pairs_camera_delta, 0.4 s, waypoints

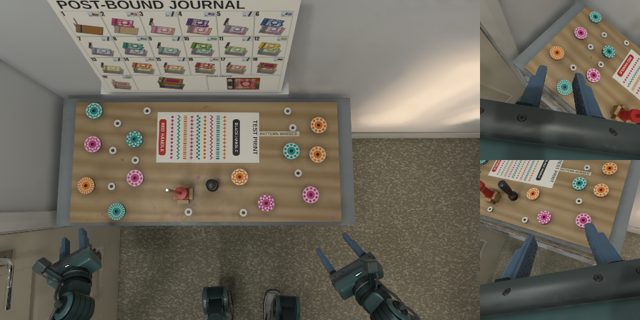R 235 216 896, -36 -53 77, 87 -48 7, 67. L -416 197 896, -36 -53 77, 87 -49 7, 37. Base. Camera 1185, 1 -13 -99

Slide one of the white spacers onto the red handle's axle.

R: position x=+0 y=+0 z=+0 rotation rx=-0.1 ry=-0.1 rz=+0.2 | L: position x=+0 y=+0 z=+0 rotation rx=+0.0 ry=+0.1 rz=-0.1 | base forward=+16 left=+0 turn_left=+0.0
